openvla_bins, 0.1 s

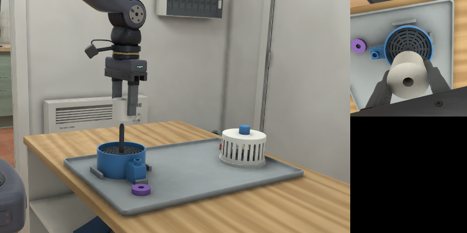R -123 -20 1033, -5 98 20, -66 -19 72, 50. Base. Camera 369, 4 -98 -21

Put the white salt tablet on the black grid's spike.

128 133 129 128 128 128 97 128 128 128
